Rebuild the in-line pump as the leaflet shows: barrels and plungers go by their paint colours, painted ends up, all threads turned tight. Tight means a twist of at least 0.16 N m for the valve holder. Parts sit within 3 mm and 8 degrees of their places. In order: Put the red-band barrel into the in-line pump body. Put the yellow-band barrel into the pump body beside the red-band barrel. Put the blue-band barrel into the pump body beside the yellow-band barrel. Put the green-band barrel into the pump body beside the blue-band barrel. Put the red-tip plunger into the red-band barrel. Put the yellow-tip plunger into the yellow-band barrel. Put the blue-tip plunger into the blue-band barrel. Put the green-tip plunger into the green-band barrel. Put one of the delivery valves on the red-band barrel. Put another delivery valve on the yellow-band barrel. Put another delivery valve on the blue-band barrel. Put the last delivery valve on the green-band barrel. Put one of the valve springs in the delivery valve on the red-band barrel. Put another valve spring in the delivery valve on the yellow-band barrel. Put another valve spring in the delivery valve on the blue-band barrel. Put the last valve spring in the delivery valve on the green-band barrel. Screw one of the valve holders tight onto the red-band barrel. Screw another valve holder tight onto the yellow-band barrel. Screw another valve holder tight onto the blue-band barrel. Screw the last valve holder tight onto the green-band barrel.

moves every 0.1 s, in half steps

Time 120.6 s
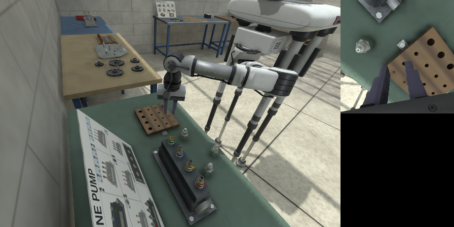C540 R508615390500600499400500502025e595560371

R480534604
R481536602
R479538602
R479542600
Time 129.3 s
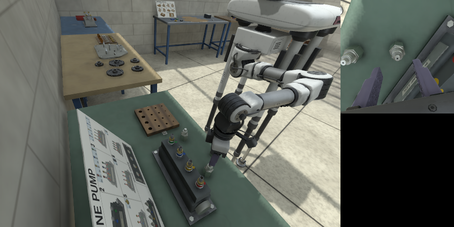C540 R550623335500600499474499404049e630563374

R502530498
R500518498
R500508500
hold
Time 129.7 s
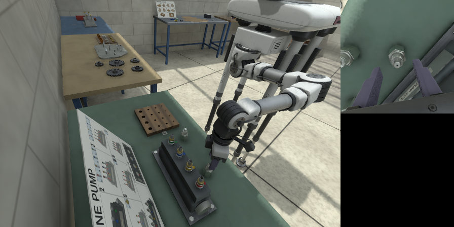C540 R550628335500600499479499402049e631565374

hold
hold
R500510500
R500522500
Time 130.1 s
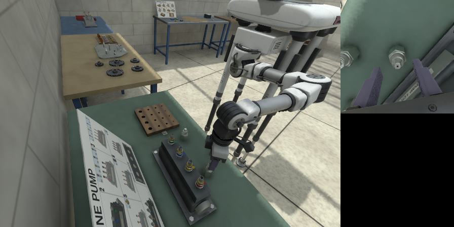C540 R550628335500600499478499402049e631565374

R498538500
R498548500
R500552500
R500548500
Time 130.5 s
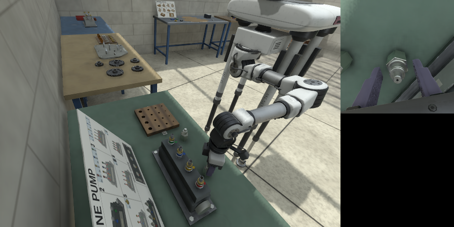C540 R550639335500600499478499402049e630570373

R500534500
R500522500
hold
hold
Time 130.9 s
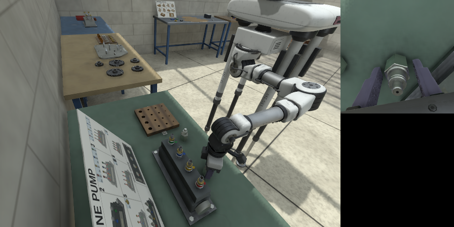C540 R550643335500600499478499402049e630572372

R500500500
hold
R500500500500500500471
hold
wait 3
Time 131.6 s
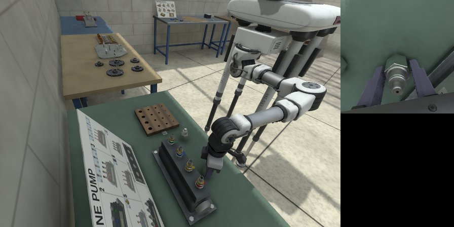C540 R550643335500600499478499402040e630572372

hold
R500498500
R500488498
R500472498500498500500
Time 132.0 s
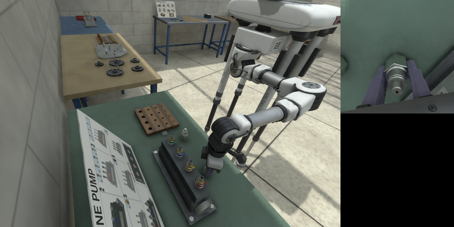C540 R550643335500600499478499402032e630572373

R499460496500484500500
R495452493500470500500
R490450490500464500500
R489450485500464500500
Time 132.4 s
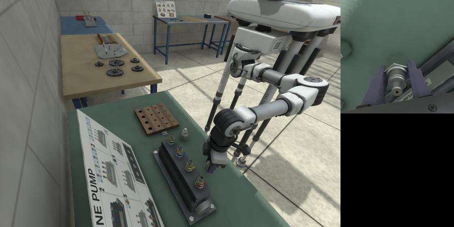C540 R549633333500600499497499400032e629567373

R489452483500462500500
R488452481500462500500
R486454480500462500500
R486454478500462500500
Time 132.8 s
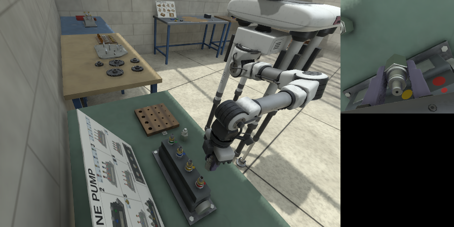C540 R546622329500600499526500403032e625561373

R486456478500464500500
R485456476500464500500
R483458476498462500500
R483458474498462500500
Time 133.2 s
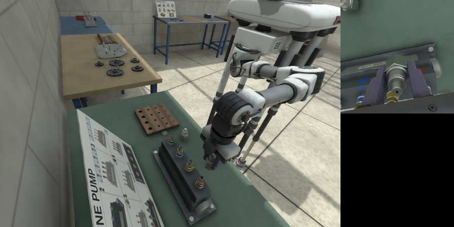C540 R543613324500600499552500414032e618557373

R483460474500462500500
R484462472500462500500
R482462471500464500500
R480462471500464500500
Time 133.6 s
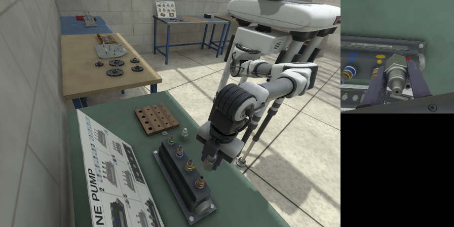C540 R539604318500600500574500432032e610554373

R478464468498462500500
R479470466498464500500
R479484466500468500500
R480498471500474500500
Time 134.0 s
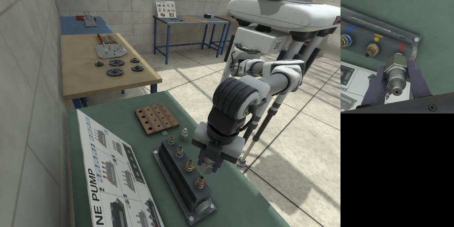C540 R535598311499600500589501455032e599553373

R488510483498484500500
R495516493
R500510498
R500504500
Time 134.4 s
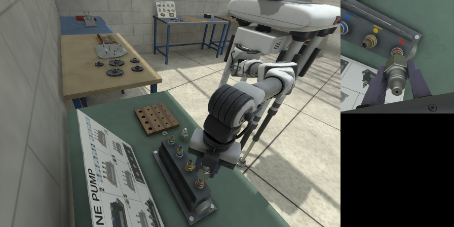C540 R533600309499600499592500461032e596555373

hold
hold
R500510500
R500524500
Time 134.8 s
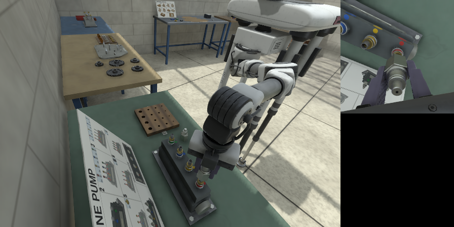C540 R533602309499600499592500461032e596555372

R500538500
R500544498
R500540500
R500532500
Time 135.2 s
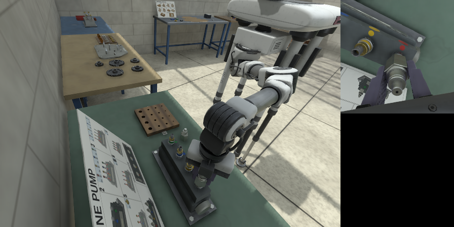C540 R533611309499600499592500461032e597559371

R500522500
R500518500
R500514502
R500512500
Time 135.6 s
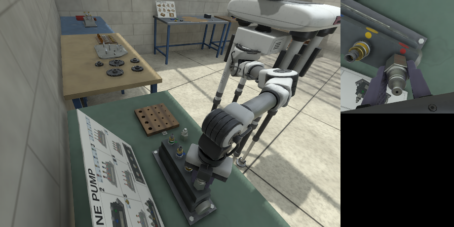C540 R533615308500600499592500461032e598561371

hold
hold
R500502500500542500500
R500502500502582500500
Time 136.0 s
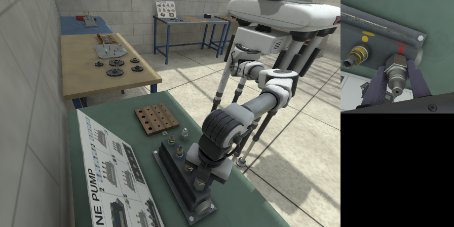C540 R533615308499600499582500443032e598562371

R500502500502598500500
R500502500500600500500
R500502500500600500500
R500502500500598500500
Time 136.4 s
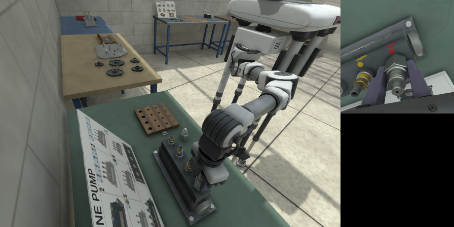C540 R533615309499600499530499405032e599563370

R500502500500598500500
R500502500500598500500
R500502500500600500500
R500502498500600500500
